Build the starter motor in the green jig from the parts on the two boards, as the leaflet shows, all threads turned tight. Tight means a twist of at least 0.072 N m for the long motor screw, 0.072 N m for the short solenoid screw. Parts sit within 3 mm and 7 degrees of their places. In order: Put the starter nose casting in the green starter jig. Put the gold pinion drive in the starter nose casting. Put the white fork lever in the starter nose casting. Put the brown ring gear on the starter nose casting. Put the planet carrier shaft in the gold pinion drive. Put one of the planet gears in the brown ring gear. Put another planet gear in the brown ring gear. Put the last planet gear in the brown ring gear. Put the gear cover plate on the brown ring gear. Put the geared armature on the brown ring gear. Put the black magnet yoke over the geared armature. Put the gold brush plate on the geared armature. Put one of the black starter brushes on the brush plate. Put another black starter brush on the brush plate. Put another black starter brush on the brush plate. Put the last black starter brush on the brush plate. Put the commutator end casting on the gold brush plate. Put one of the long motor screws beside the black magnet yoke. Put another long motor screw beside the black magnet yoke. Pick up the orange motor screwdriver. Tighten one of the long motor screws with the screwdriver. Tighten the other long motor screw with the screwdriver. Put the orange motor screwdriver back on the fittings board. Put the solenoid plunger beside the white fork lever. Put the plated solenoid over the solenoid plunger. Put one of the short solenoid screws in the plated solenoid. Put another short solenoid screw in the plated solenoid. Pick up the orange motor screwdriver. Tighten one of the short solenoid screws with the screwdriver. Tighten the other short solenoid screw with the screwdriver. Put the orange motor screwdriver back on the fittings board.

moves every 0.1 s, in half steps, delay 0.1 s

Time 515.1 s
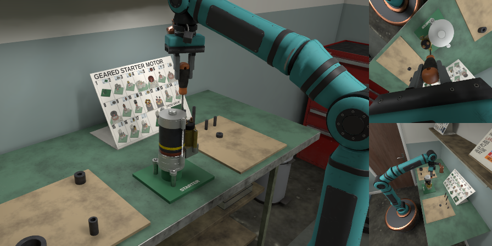C526 R503581499500600500402500478031

R499500497498626499500
R499502497498626499500
R501500498500626500500
R500500500497626501500
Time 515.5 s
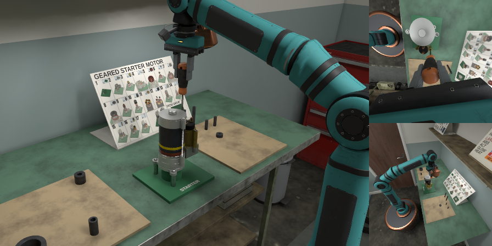C526 R503581499500600501418500557031

R500500500497626501500
R500502500498626499500
R501500498500626500500
R501500498500618500500
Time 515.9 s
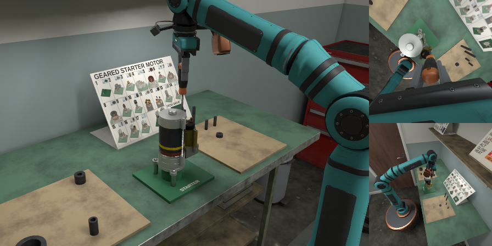C526 R502581499500600500486500599031

R501494498499576502500
R501490498499524502500
R501488498499458502500
R501492498499410502500
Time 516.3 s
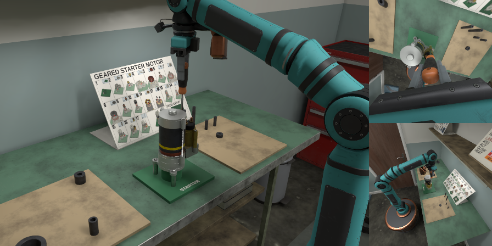C526 R502580499500600500525500597031

R502496497500384500500
R502498497500378500500
R502496497502376501500
R504496497502374501500
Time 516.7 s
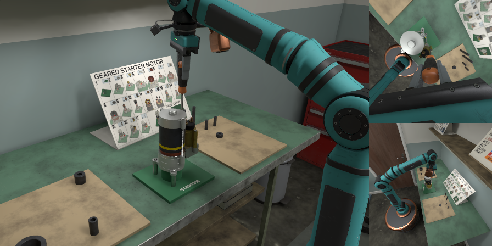C526 R502580499500600499454501589031

R504496497502374501500
R504498497500376500500
R502498497500376500500
R502498497502376501500
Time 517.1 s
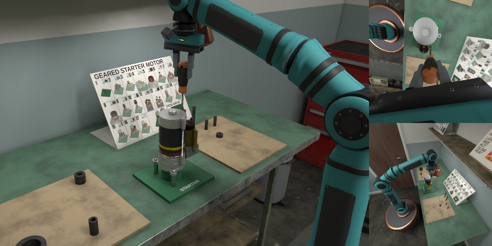C526 R503580499500600499404500527031

R504496497502376501500
R505496498500376500500
R503498499500376500500
R503498499499374502500
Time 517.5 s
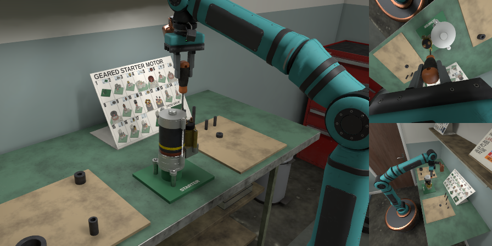C526 R503580499501600500414501449031

R503498499499374502500
R504496500499376502500
R503498499500376500500
R503498499500376500500
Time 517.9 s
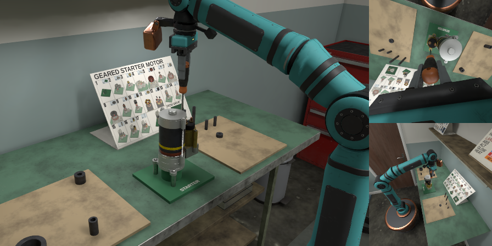C526 R503580499500600500479500402031

R501498498500376500500
R502496501500376500500
R502496501500374500500
R500498500498374499500
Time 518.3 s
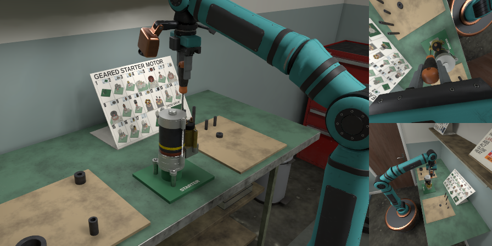C526 R503580499500600500556501417031

R500498500498376499500
R500498500500384500500
R501498498500420500500
R502500497
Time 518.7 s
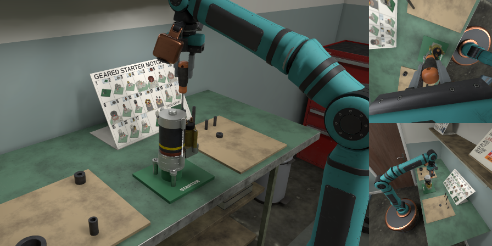C526 R503580499500600500598500481031

R501504498
R501508498
R501506498500500500500
hold
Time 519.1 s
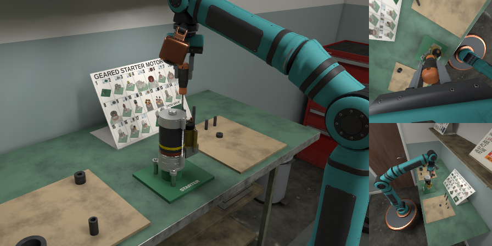C526 R503581499500600500599500489031

hold
R501500498500546500500
R504502497500590500500
R504502497500620500500
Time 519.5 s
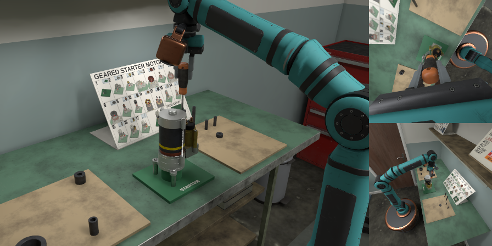C526 R503581499500600500596500474031

R504500497500626500500
R502502497500628500500
R502502497500628500500
R502502497500626500500
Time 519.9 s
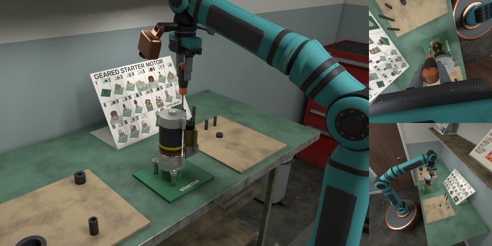C526 R503581499500600500547500412031

R502500497500626500500
R502500497500626500500
R502502497500626500500
R500502496500626500500
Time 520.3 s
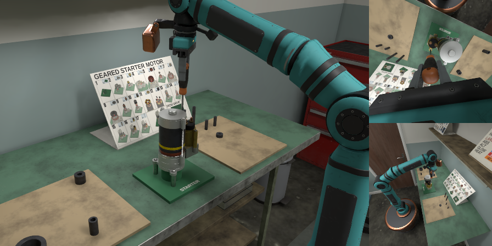C526 R503581499500600500468500405031

R500500496498626499500
R500500496498626499500
R499502497498626499500
R499502497500628500500
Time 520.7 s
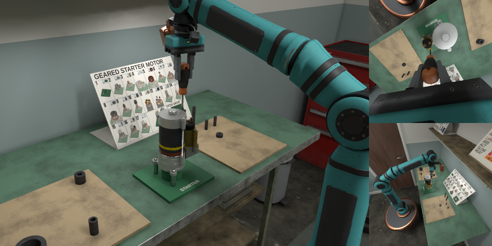C526 R503581499500600500409500458031

R499500497498628499500
R499500497498626499500
R499502497498626499500
R499500497500626500500
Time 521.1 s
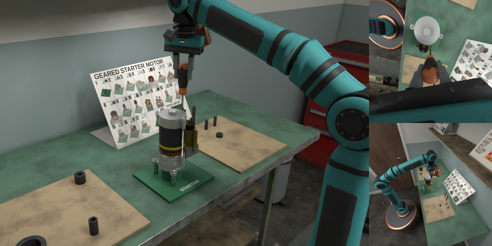C526 R503581499500600500408500538031

R501500498500626500500
R500500500497626501500
R500502500497626501500
R500500500497626501500
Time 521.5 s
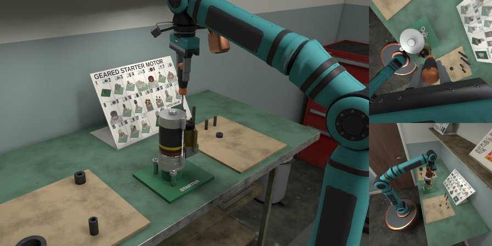C526 R503581499500600500466500594031

R501500498500618500500
R503494499499578502500
R503490499499524502500
R501488498499458502500
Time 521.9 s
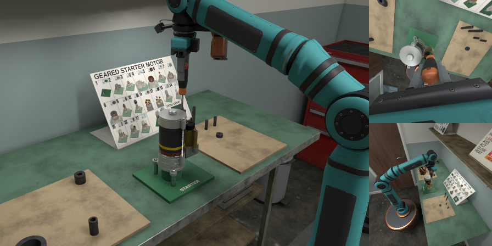C526 R503581499500600500528500596031

R500492496500410500500
R502496497500384500500
R502498497500378500500
R502498497500376500500
